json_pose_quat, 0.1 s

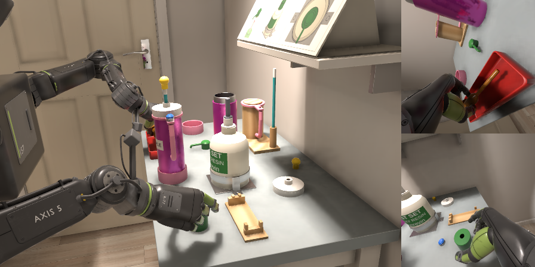R 469 -252 60, 31 67 -67, 91 -42 0, 51, tips 15 1 125, 15 92 126, 6 44 74, -10 40 66, -21 39 60. L 434 279 48, -9 60 -80, -99 -12 2, 9, tips 17 -29 124, 17 -62 125, 6 -45 62, -10 -43 56, -22 -41 51. Base. Camera 382 -857 446, 17 92 -34, 98 -20 -5
{"right": {"position": [0.469, -0.252, 0.060], "rotation": [0.218, -0.772, -0.491, -0.340], "gripper": 0.051, "thumb": [0.015, 0.001, 0.125], "index": [0.015, 0.092, 0.126], "middle": [0.006, 0.044, 0.074], "ring": [-0.010, 0.040, 0.066], "little": [-0.021, 0.039, 0.060]}, "left": {"position": [0.434, 0.279, 0.048], "rotation": [0.203, -0.705, 0.633, 0.246], "gripper": 0.009, "thumb": [0.017, -0.029, 0.124], "index": [0.017, -0.062, 0.125], "middle": [0.006, -0.045, 0.062], "ring": [-0.010, -0.043, 0.056], "little": [-0.022, -0.041, 0.051]}, "base": [0.000, 0.000, 0.000]}

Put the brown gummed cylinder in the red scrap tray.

{"right": {"position": [0.469, -0.252, 0.059], "index": [0.014, 0.092, 0.126], "ring": [-0.010, 0.040, 0.065], "little": [-0.021, 0.040, 0.060]}, "left": {"position": [0.434, 0.279, 0.043], "rotation": [0.204, -0.703, 0.636, 0.246], "gripper": 0.000, "thumb": [0.021, -0.050, 0.117], "index": [0.019, -0.043, 0.118], "middle": [0.006, -0.044, 0.063], "ring": [-0.010, -0.044, 0.055], "little": [-0.021, -0.040, 0.052]}}
